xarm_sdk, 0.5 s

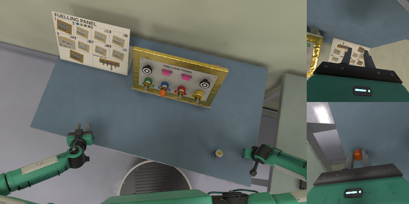R 246 -512 21, -2 -1 -100, 32 95 -1, 25. L 460 320 162, 77 0 -64, 0 100 1, 38. Base. Camera 239 -5 1324, 26 -2 -97, -8 -100 0
right.set_servo_cartesian([246.0, -511.6, 20.8, -179.2, -0.7, 161.2])
right.set_gripper_position(192)
left.set_servo_cartesian([459.7, 320.3, 161.6, 179.4, 50.0, 179.3])
left.set_gripper_position(291)
base.move(0.0, 0.0, 0.0)

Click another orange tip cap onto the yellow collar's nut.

right.set_servo_cartesian([289.6, -467.2, 85.4, -174.9, 13.0, 160.8])
right.set_gripper_position(0)
left.set_servo_cartesian([459.6, 320.8, 161.5, 179.4, 50.1, 179.3])
base.move(0.0, -0.1, 0.0)
